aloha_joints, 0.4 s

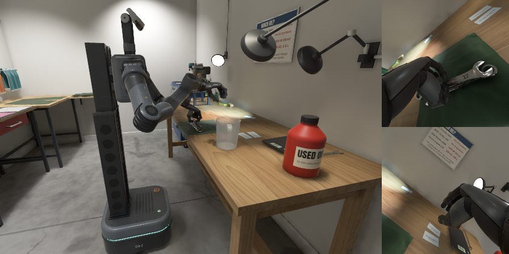R joints 4 55 -26 141 -3 -57 57, 533 -169 222, 56 10 -82, 81 13 57, 20, tips 17 29 124, 25 65 125, 6 65 124, -14 66 121. L joints 27 24 -68 120 -4 -104 87, 427 -9 37, 0 0 -100, -98 -22 0, 4, tips 17 -31 108, 25 -57 110, 6 -45 63, -14 -43 56. Torso joints 635. Base. Camera 111 -1165 389, 23 92 -31, 97 -24 0
[0.471, 0.422, -1.192, 2.096, -0.070, -1.820, 1.517, 0.04, 0.017, -0.031, 0.108, 0.025, -0.057, 0.110, 0.006, -0.045, 0.063, -0.014, -0.043, 0.056, 0.067, 0.957, -0.446, 2.455, -0.057, -0.987, 1.003, 0.20, 0.017, 0.029, 0.124, 0.025, 0.065, 0.125, 0.006, 0.065, 0.124, -0.014, 0.066, 0.121, 0.635, 0.000, 0.000, 0.000]

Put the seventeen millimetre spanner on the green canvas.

[0.464, 0.428, -1.196, 2.081, -0.076, -1.797, 1.521, 0.00, 0.020, -0.042, 0.103, 0.024, -0.047, 0.104, 0.006, -0.045, 0.063, -0.013, -0.043, 0.056, 0.067, 0.957, -0.446, 2.455, -0.058, -0.987, 1.003, 0.20, 0.017, 0.029, 0.124, 0.025, 0.065, 0.125, 0.006, 0.065, 0.124, -0.014, 0.066, 0.121, 0.635, 0.000, 0.000, 0.000]
